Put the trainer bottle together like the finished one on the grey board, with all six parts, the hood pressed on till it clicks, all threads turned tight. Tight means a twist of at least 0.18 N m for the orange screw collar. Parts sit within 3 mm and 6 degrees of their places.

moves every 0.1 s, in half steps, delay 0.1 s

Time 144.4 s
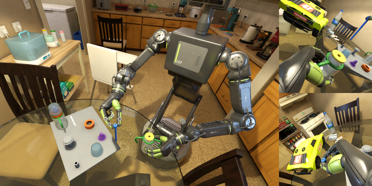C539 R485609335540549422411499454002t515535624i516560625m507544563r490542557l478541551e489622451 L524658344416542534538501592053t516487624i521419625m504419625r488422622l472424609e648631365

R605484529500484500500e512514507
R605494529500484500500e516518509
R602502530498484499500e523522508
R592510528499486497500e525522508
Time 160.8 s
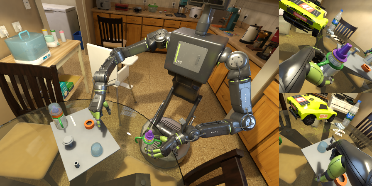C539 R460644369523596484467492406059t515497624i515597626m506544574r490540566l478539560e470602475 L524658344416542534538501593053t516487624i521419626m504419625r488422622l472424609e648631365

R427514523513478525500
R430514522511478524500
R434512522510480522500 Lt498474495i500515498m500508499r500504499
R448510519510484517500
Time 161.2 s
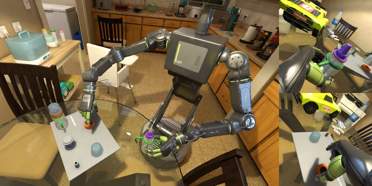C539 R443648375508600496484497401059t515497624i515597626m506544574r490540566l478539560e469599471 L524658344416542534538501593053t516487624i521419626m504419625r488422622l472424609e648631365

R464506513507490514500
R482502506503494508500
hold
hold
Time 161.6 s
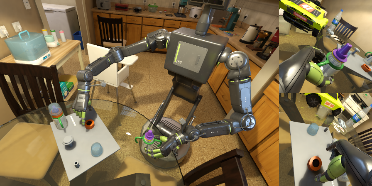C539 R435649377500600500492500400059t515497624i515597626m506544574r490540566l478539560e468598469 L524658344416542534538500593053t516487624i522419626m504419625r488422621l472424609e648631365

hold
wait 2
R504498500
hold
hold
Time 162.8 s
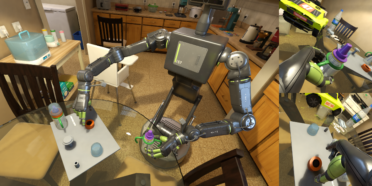C539 R436649377500600500492500400066t515494624i519601625m505548597r490540566l478539560e468598469 L524658344416542534538500593053t516487624i522419626m504419625r488422621l472424609e648631365

Ri504503499m502549517
Rm502529503
Rm500512499
hold
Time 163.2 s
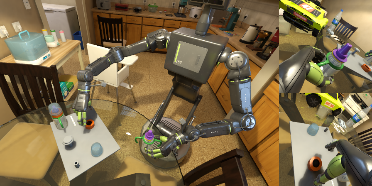C539 R436649377500600500492500400096t515488623i523602626m507604626r490540566l478539560e468598469 L524658344416542534538500593053t516487624i522419626m504419625r488422621l472424609e648631365

R502502501t500512502i500491500m500489500
R502512501m500488500
R503522499t500514501m500489500
R503528499i500496499m500495500
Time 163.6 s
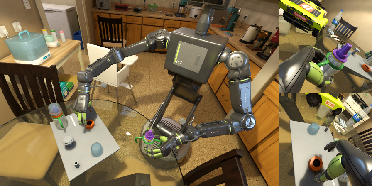C539 R436651377500600500491500400081t515498625i523593626m506596626r490540566l478539560e469598468 L524658344416542534538500593053t516487624i522419626m504419625r488422621l472424609e648631365

R504532500t500503500i500501500m500498500r500500499l501500499
R504534500t500502500i500497500m500496500r499500500l501500500
R503532499t500503500i500496500m500495500r499500500
R502532501i500496500r500500501
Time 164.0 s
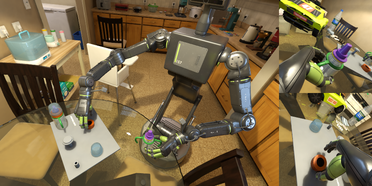C539 R436659377500600500492500400072t515504625i523591626m506591626r490540566l479539559e470601467 L524658344416542534538500593053t516487624i522419626m504419625r488422621l472424609e648631365

R502528501t500501500i501500500m500499500
R502520501t500507500i500497500m500496499r500500498l500500499
R502512501t500501500i500499500m500498500r500500499l500501500
Rt500507500i500496500m500495500r500500498l500501498
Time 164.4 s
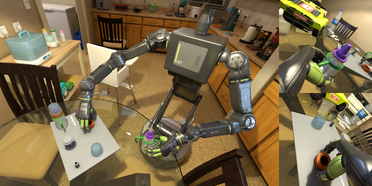C539 R436665377500600500492500400064t515508625i524587626m506587625r490540565l479539559e472604466 L524658344416542534538500593053t516487624i522419626m504419625r488422621l472424609e648631365

R503500499500502500500t500497500i500501500m500501500r500500501l500500501
Ri500501500
R502498501
Rt500510500i500489500m500488500
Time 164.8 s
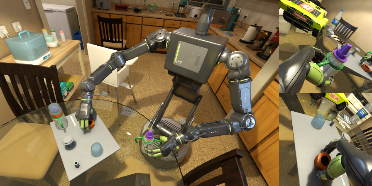C539 R436665377500600500491500400065t515507625i524587626m506587625r490540566l478539560e472604465 L524658344416542534538500593053t516487624i522419626m504419625r488422621l472424609e648631365

R502496501499498502500t500510500i500489500m500488500
Rt500510500i500489500m500488500
R500498500500498500500t500498500i500499500m500499500
Rt500505499i500498499m500498499r500500499l501500499
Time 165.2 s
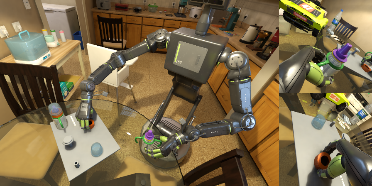C539 R436665377499600500492500400050t515513625i524578626m506577626r490540566l478539560e472604466 L524658344416542534538500593053t516487624i522419626m504419625r488422621l472424609e648631365

Rt501513498i499495499m500495498r500500497l501500497
Rt501519497i499493499m500493498
Rt501517497m500492498r500500497l501500497
Rt500518497i499490499m500490498r500500497l501500497
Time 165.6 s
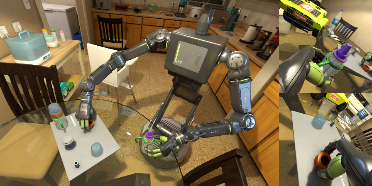C539 R436665377500600500492500400048t516515624i524578625m506577625r490540563l479539557e472604465 L524658344416542534538500593053t516487624i522419626m504419625r488422621l472424609e648631365

R504484500
R506462501r500500497l500500498
R517442496500492500500m500490498r500501497l500500498e487476510
R540428487500478500500e486472503
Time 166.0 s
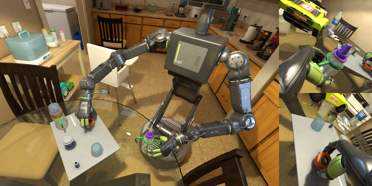C539 R437660377500600500493500400048t515515624i524577626m506577625r490540560l479539554e471603466 L524658344416542534538500593053t516487624i522419626m504419625r488422621l472424609e648631365

R560422478500468500500r500501497l500501498e490474493
R567422474500462500500
R572424474500460500500
R576430474500460500500r500501499l500501499
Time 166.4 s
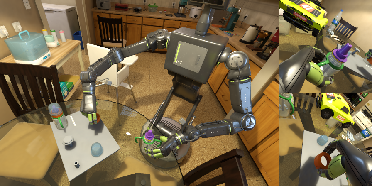C539 R450644371499600500518500402048t515515624i524577626m506577625r490541557l479540552e469597465 L524658344416542534538500593053t516487624i522419626m504419625r488422621l472424609e648631365

R580434471500458500500
R583440468501458498500
R586446467501460498500r499501499l500501499
R588452468500460500500
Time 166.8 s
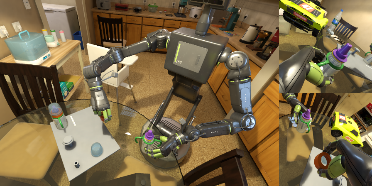C539 R467630365500600500548500412048t515515624i524577626m506577625r490542556l478541551e469594458 L524658344416542534538500593053t516487624i522419626m504419625r488422621l472424609e648631365

R592458467500460500500
R593464466500460500500e517480435
R594470464500460500500
R596478465500460500500
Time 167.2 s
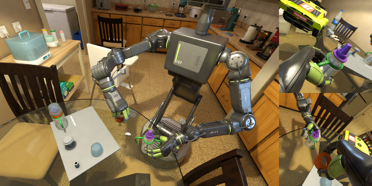C539 R487622357500600499572500431048t515515624i524577626m506577625r490542556l478542551e472591445 L524658344416542534538500593053t516487624i522419626m504419625r488422621l472424609e648631365

R597488465500460500500
R600496464500460500500
R593508466500462500500 Lt499474495i498515498m501508499r500503500
R583520468500466500500
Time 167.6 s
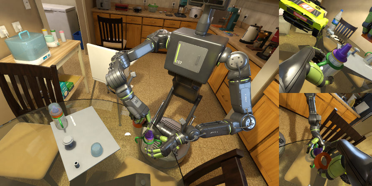C539 R509620348500600500590500456048t515515624i524577626m506577625r490542556l478542551e480589430 L524658344416542534538500593053t516487624i522419626m504419625r488422621l472424609e648631365

R562536476500474500500
R533548488500486500500
R512550498
R502544501498500499500
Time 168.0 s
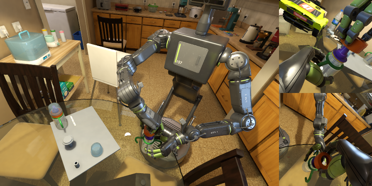C539 R520629344500600500596501471048t515515624i524577626m506577625r490542556l478542551e489591420 L524658344416542534538500592053t516487624i521419626m505419626r488422622l472424609e648631366

R501530503
R501512503
hold
hold
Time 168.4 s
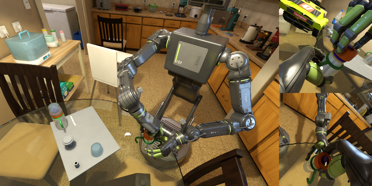C539 R520635344500600500596500471048t515515624i524577626m506577625r490542556l478542551e491595421 L524658344416542534538500592053t516487624i521419626m505419626r488422622l472424609e648631366

hold
hold
R498498504
hold
hold
R499496502
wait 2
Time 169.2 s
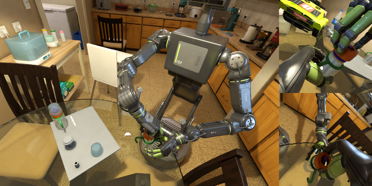C539 R520635344500600500596500471048t515515624i524577626m506577625r490542556l478542551e490595421 L524658344416542534538500592053t516487624i521419626m505419626r488422622l472424609e648631365

R501500503
R504504502
R504506502500496500500
R502506501500490500500
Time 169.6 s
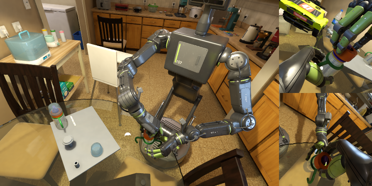C539 R520636344500600500596500472048t515515624i524577626m506577625r490542556l478542551e491595421 L524658344416542534538500592053t516487624i521419626m505419626r488422622l472424609e648631365

R502508501500484500500
R501508503500478500500
R501508503499474502500
R499508502499472502500
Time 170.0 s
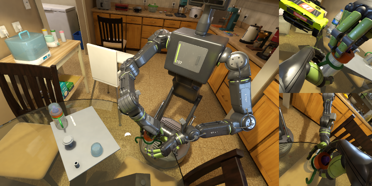C539 R521637344500600500599500485048t515515624i524577626m506577625r490542556l478542551e493594418 L524658344416542534538500592053t516487624i521419626m505419626r488422622l472424609e648631365

R499510502500470500500
R499508502500470500500
R497510503501478503500
R497508503501490503500
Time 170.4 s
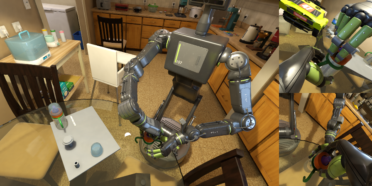C539 R521639343500600500600500507048t515515624i524577626m506577625r490542556l478542551e499592412 L524658344416542534538500592053t516487624i521419626m505419626r488422622l472424609e648631366

R497506503
R497504503
R497502501
hold
